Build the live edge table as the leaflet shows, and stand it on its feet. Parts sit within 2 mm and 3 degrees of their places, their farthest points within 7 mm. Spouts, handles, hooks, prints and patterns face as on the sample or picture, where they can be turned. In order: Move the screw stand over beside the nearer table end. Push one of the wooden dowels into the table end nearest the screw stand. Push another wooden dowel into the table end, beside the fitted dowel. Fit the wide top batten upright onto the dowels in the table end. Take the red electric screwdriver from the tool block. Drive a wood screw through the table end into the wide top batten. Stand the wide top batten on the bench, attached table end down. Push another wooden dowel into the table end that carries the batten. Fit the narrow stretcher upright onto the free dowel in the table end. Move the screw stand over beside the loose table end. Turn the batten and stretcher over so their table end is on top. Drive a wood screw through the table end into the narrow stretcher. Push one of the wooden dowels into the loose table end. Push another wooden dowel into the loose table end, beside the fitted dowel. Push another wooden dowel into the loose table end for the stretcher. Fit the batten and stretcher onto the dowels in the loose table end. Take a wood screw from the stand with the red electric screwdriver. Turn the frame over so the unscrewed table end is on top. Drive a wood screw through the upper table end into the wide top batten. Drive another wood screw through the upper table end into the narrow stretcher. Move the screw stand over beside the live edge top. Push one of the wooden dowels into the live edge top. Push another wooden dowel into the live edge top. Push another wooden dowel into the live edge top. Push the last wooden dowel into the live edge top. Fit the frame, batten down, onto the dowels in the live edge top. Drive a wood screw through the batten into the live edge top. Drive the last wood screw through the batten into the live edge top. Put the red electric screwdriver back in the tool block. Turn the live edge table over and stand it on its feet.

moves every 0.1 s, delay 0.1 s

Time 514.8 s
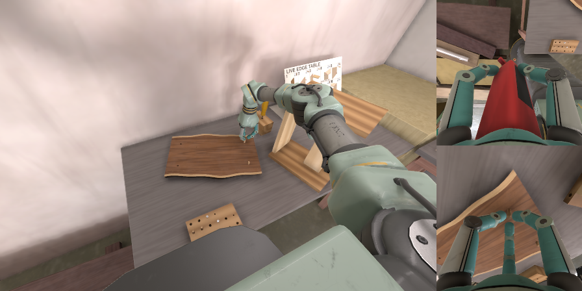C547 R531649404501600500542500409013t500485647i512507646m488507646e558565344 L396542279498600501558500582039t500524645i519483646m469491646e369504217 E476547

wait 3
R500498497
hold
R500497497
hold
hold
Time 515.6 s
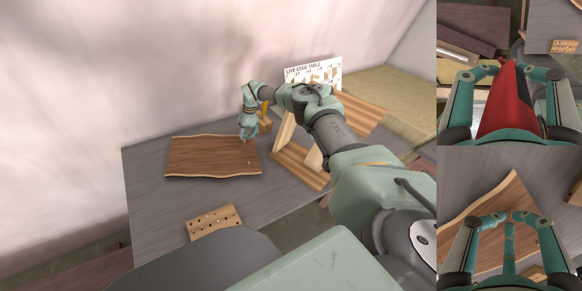C547 R531649404500600500542500409013t500485647i512507646m488507646e559564344 L396542279498600501558500582039t500524645i519483646m469491646e369504217 E476547

R501499498
Rt500504500i497498501m503498501
Rt500505500
R501499498500500501500t500505500i496498500m504498500
R501500499t500505500i495497500m505497500
R502500499t500505500i495497500m505497500
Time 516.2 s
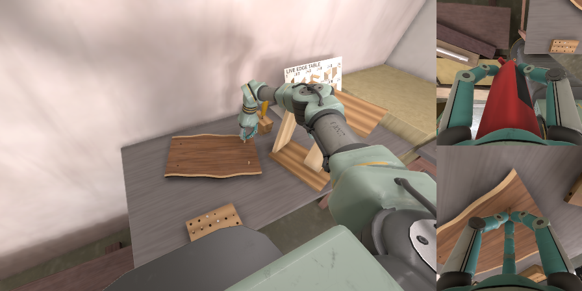C547 R531649404500600500542500409004t500491647i509505647m491505647e559565344 L396542279498600501558500582039t500524645i519483646m469491646e369504217 E476547

R501501499t500505500i495497500m505497500
R501503498500501500500t500505498i494496497m506496497
R501506498t500506497i493496496m507496496
R501508498t500506497
R501509498t500508496i492495495m509494494
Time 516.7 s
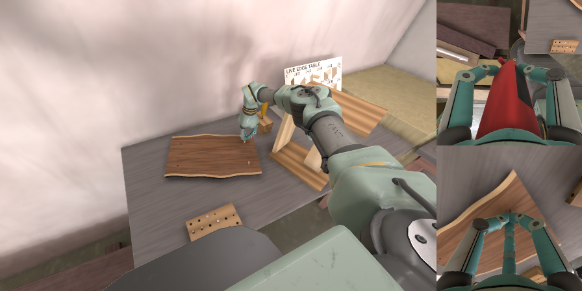C547 R531651405500600500541500409000t500494647i505503647m494504647e558566344 L396542279498600501558500582039t500524645i519483646m469491646e369504217 E476547

R501511498m509494495
R501512498
R502513498
R502514498
R502514498t500507497
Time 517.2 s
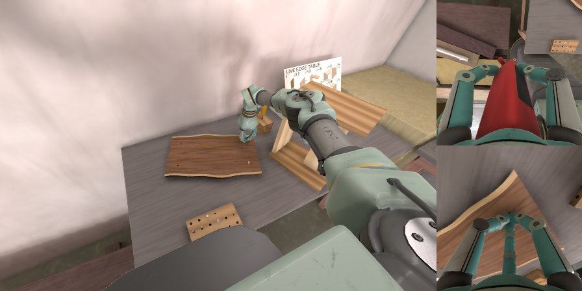C547 R531654406499600500541501409000t500495646i505503646m495504647e555569345 L396542280499600501558500582039t500524645i519483646m469491646e369504219 E476547

R502513497
hold
R502513498
hold
hold
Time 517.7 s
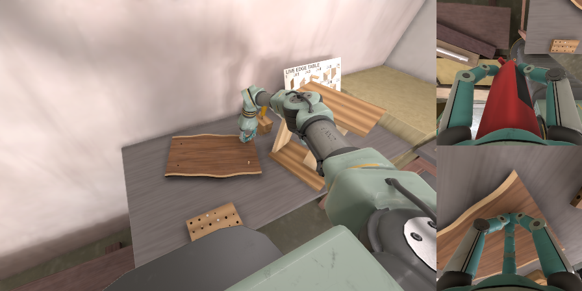C547 R531654406499600501540501409000t500495647i505504646m495504647e554570345 L396542280499600501558500582039t500524645i519483646m469491646e369504220 E476547

R502503497t500505498i494496497m506496497
R501495496t500501499i498499499m502498499
R498490491500498500500t500499500i500501500m499500500
R494487482500495501500t500495500i504502500m496502500
R490485468500492500500t500490499i508504499m492504499
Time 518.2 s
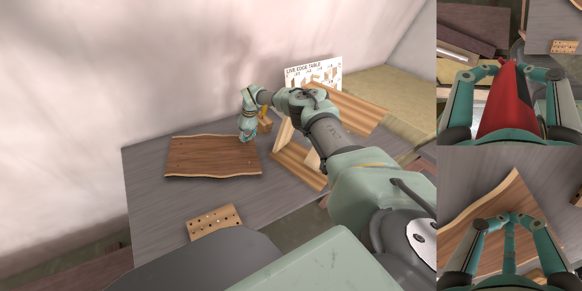C547 R529652400499600500544500410003t500491647i508505647m492505647e560565343 L396542279499600501558500582039t500524645i519483646m469491646e369504216 E476547

R485487456500488500500e523480499
R479491446500485500500i505503500
R474496441500483500500t500498500
R472498438499482500500 Lt499468480i462524468m547521468
R472499437499482500500
